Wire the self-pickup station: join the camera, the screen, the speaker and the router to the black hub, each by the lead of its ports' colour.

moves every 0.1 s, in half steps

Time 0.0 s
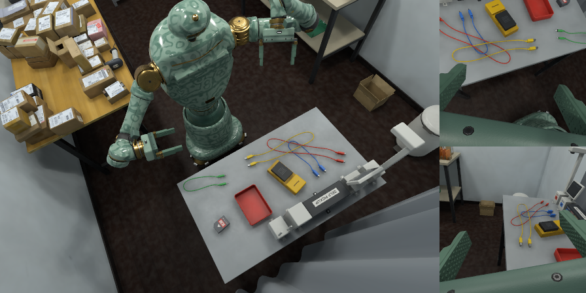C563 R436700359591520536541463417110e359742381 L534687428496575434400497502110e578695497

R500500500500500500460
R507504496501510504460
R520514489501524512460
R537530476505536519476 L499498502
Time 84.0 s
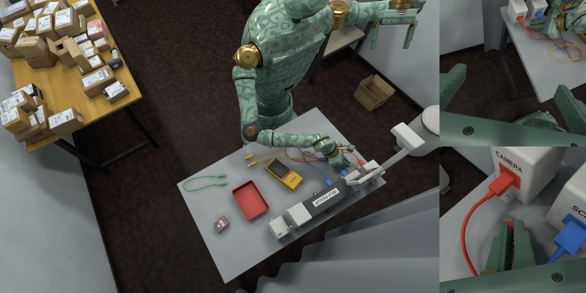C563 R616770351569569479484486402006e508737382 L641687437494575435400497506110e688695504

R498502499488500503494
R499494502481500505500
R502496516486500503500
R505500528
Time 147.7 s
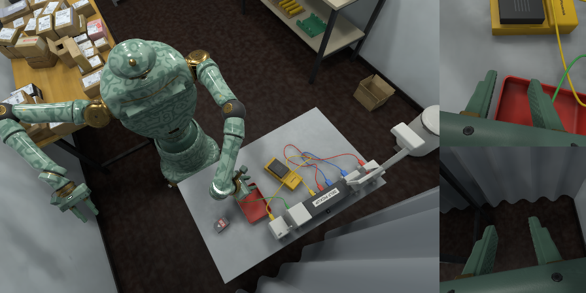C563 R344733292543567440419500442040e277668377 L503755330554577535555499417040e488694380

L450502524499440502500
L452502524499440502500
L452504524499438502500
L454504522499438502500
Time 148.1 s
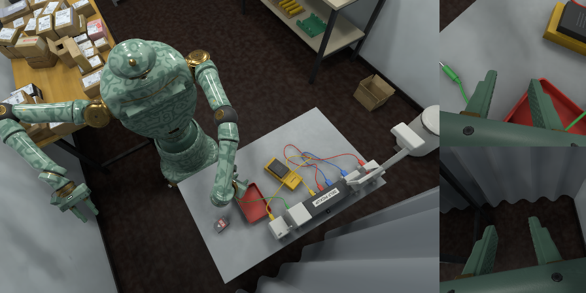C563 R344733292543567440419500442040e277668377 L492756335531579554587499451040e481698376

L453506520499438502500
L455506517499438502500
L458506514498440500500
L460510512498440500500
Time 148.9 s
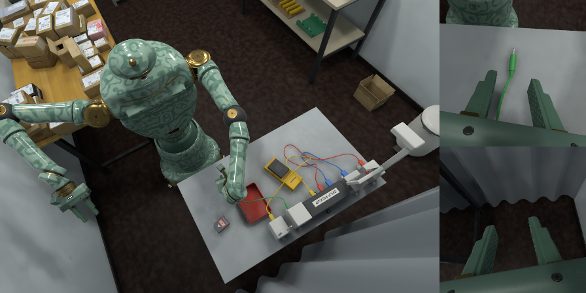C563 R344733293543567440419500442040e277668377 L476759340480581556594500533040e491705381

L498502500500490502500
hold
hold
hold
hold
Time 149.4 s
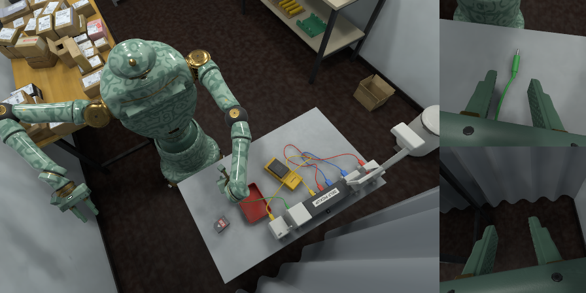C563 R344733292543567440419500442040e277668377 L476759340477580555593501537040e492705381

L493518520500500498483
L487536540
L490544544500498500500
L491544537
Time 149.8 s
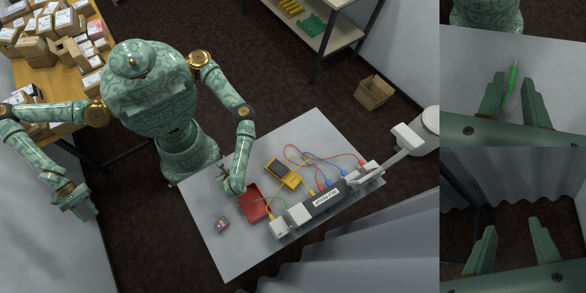C563 R345733293544567440419500442040e277668377 L474766347478581555593500538023e499711387

L492538525
L497528511
L499516504
hold
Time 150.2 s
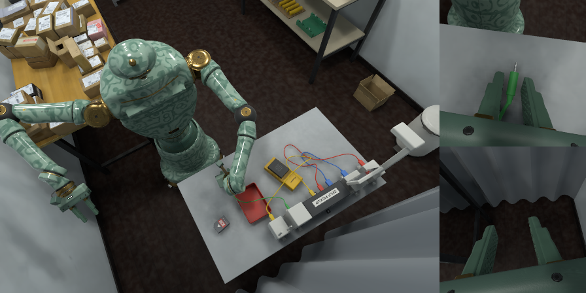C563 R344733293543567440419500442040e277668377 L473772350478580555592500538023e501716389

hold
L500500500500500500487
hold
hold
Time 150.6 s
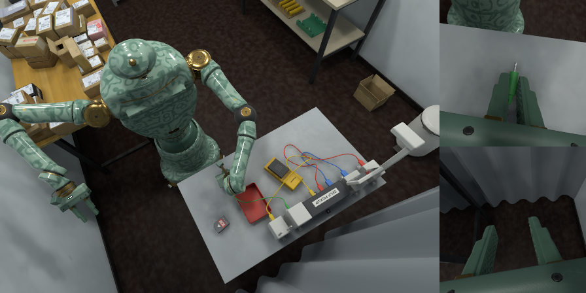C563 R345733293543567440419500442040e277669377 L473772350478580555592499538011e501716389

L498500500500500500497
L498502500
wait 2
L498506500
L498508500
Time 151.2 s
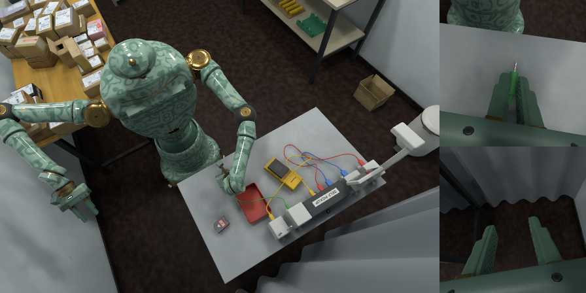C563 R344733293543567439419500442040e277668377 L473772350478580555592499538010e501716389

hold
hold
L501480504500500502495
L504448507499502502500
L515416511498514500500
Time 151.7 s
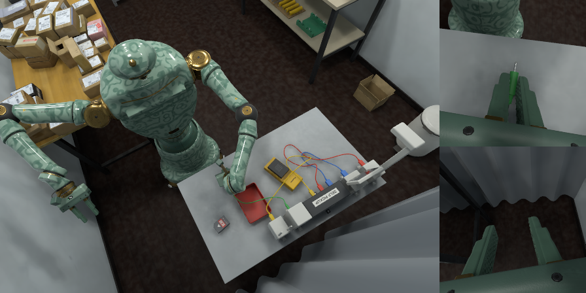C563 R344733292543567440419500442040e277669377 L474767350478581555593500538010e503713390

L526404514500528500500
L542410510502544500500
L552428504502556500500
L559444498502562500500
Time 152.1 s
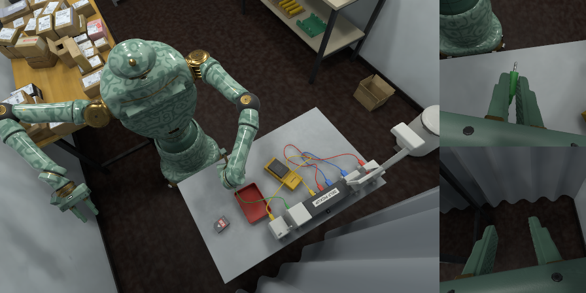C563 R344733292543567440419500442040e277668377 L482749352495580559600500508010e503694389

L563462495501562498500
L565474488500562498500
L566482484500562498500
L566492482500562498500
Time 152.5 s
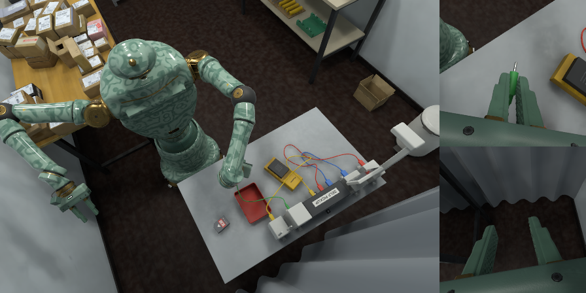C563 R344733292543567440419500442040e277668377 L496743350523580556593500462010e500683388

L567498480500562498500
L567504478500560498500
L568508475500562498500
L564512474500562500500
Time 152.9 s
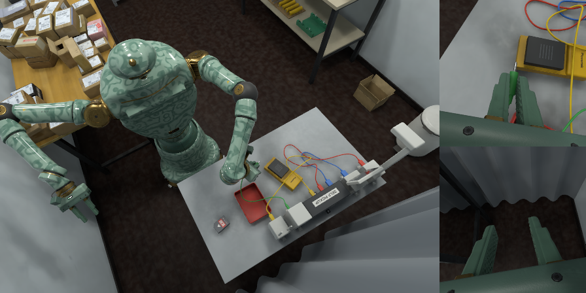C563 R344733292543567440419500442040e277668377 L511744345546579539565499424010e502681391

L564514474500562500500
L563518472498560499500
L563520470498560499500
L561522471498560499500
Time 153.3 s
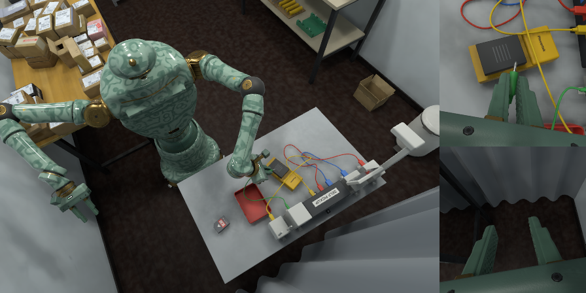C563 R344733293543567440419500442040e277668377 L525748338559579514524500403010e509682397

L558522469498562499500
L556522470498562500500
L555524470498560500500
L553524471498560499500
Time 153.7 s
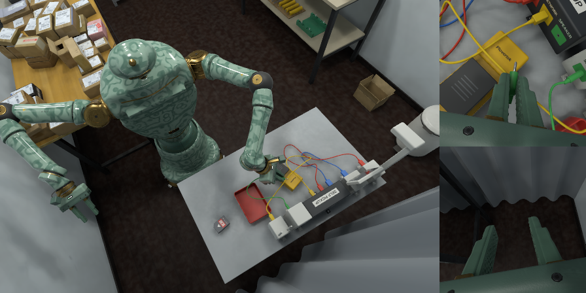C563 R344733293544567440419500442040e277668377 L538753331560579486477500403010e518687406

L551522471498560499500
L546522470498560500500
L542522471498560500500
L539520474498558500500
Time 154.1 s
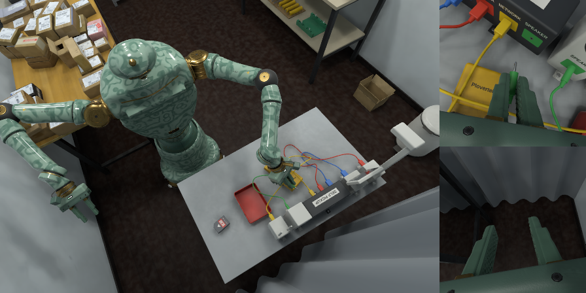C563 R344733293543567440419500442040e277668377 L548758324547579461436500423010e524694415

L532516478498554500500
L520512483496544499500
L513508486498532500500
L506502492498516500500
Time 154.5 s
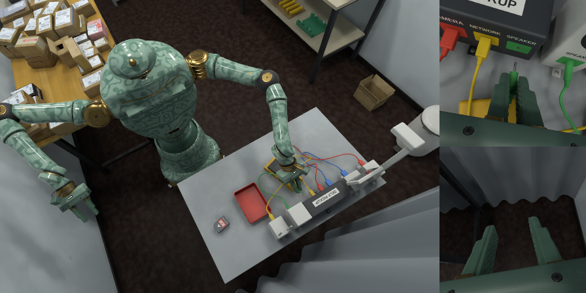C563 R345733293543567440419500442040e277668377 L553761319531579446413500450010e525699418

L501500498
L500500500500500500500
hold
hold
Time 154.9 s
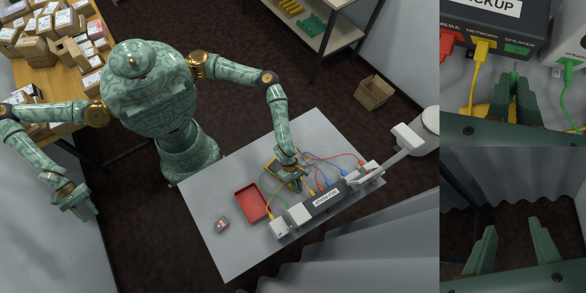C563 R344733293543567440419500442040e277668377 L553762319530578446413499452010e525700418

L504504493
L511510485
L510512483500502500500
L509508487
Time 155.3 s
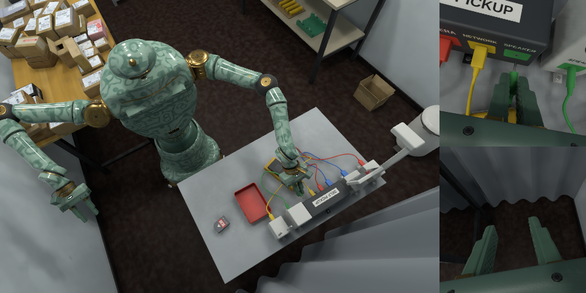C563 R344733292543567440419500442040e277668377 L555763316529579446412499452010e524702415

L508504490500500500500
L508500490
L504498493
L501498498
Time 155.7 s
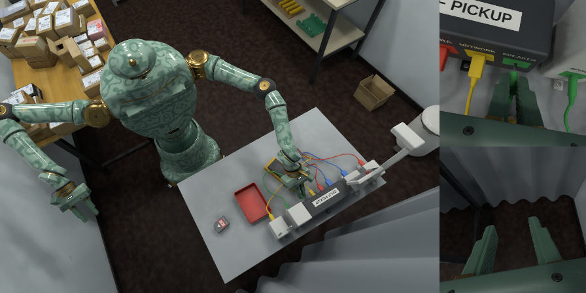C563 R344733292543567440419500442040e277668377 L556764314529579446412499452010e522703412

hold
hold
L506498490
L512498481
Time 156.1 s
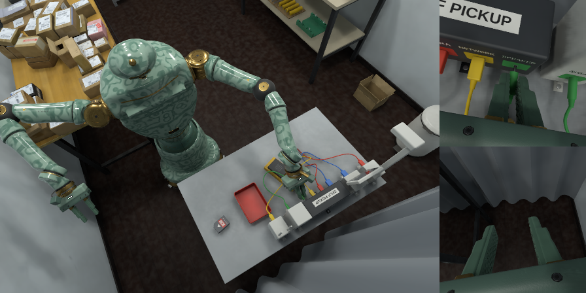C563 R344733293543567440419500442040e277668377 L556764313528579446412499452010e522703411

L515500476
L517500475
L517500477
hold
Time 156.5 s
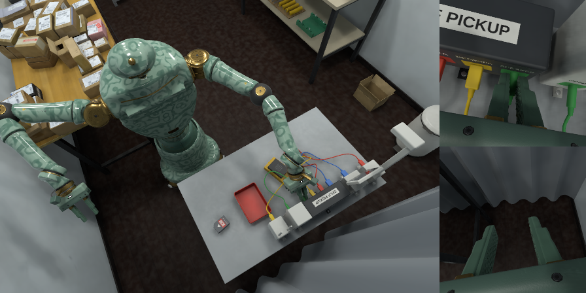C563 R344733293544567439419500442040e277668377 L558764311527580447412499452010e518705406

L507500494
L502500501
L500500502
hold
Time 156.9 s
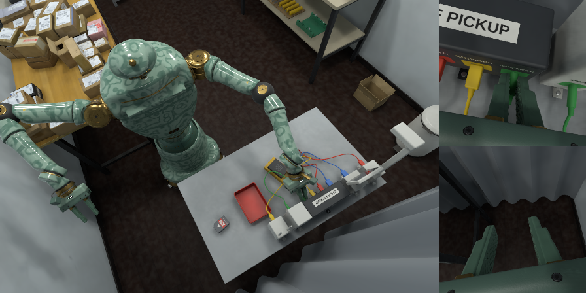C563 R344733293543567439419500442040e277669377 L558764311529579446412499452010e520704408

hold
hold
L499498502
hold
L497498505
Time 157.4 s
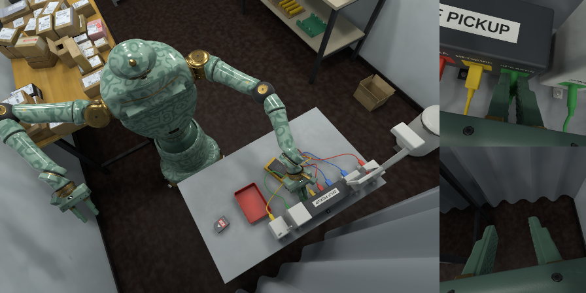C563 R345733292543567440419500442040e277668377 L558764311529579446412499452010e520704408

hold
hold
L499498502500500500500
hold
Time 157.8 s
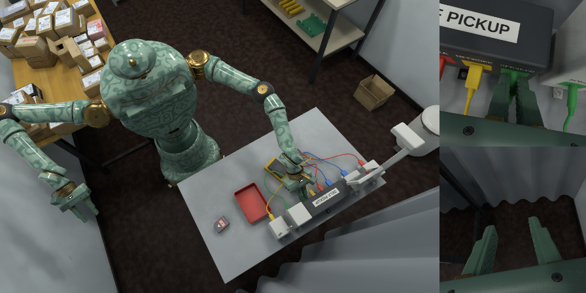C563 R344733292543567440419500442040e277668377 L558764311529579445412499452010e520704409

hold
hold
L499498502
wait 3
L499498502500500500535
hold
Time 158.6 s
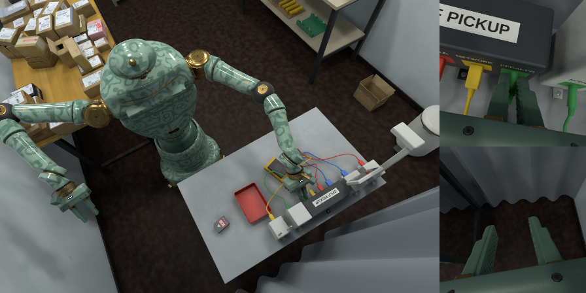C563 R345733292543567440419500442040e277668377 L557764311529579445412499452024e520704408

hold
hold
hold
L494484510
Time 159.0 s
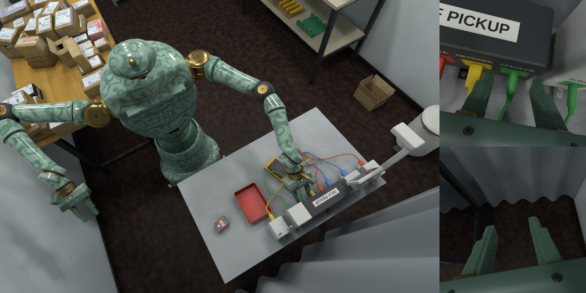C563 R344733292543567440419500442040e277668377 L557764311529579445412499452045e520704409

L487460524
L479440540
L470428553500502502500
L465424560
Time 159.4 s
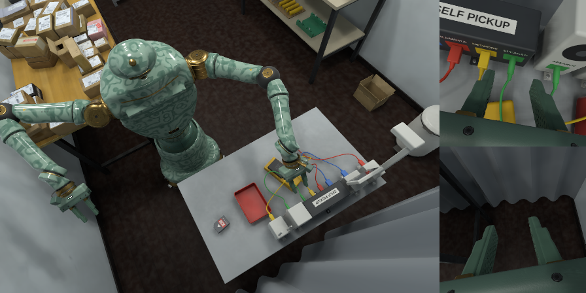C563 R345733292543567440419500442040e277668377 L553752319529578445412499452045e526695420

L464426564
L463432567
L463434567
L469446557
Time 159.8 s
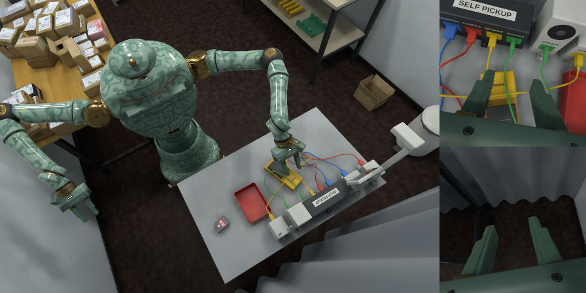C563 R344733293544567440419500442040e277669377 L545736336529578445412499452045e530687436

L475460543
L486476526
hold
L499498502
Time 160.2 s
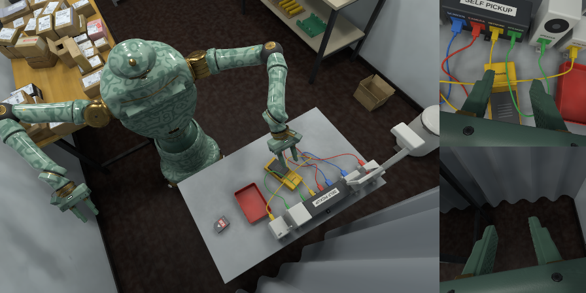C563 R344733293543567440419500442040e277668377 L542732340529579445412499453045e531686443

hold
hold
hold
hold
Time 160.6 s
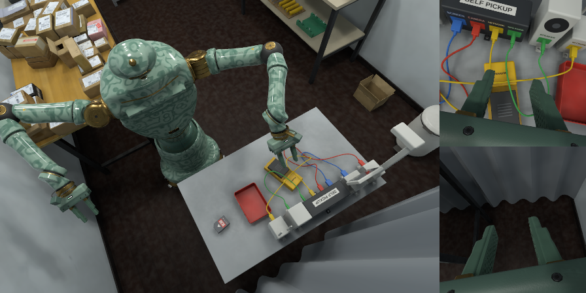C563 R344733293543567440419500442040e277668377 L542732340529579445412499453045e531686443

hold
hold
hold
hold
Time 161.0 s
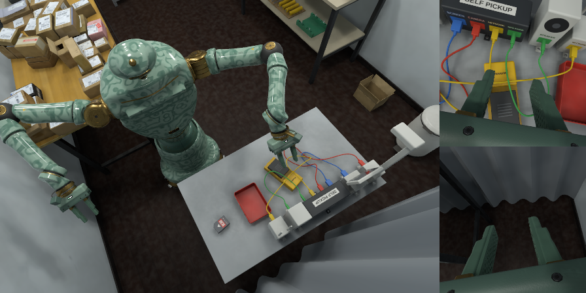C563 R344733293543567440419500442040e277668377 L542732340529579445412499453045e531686443

done
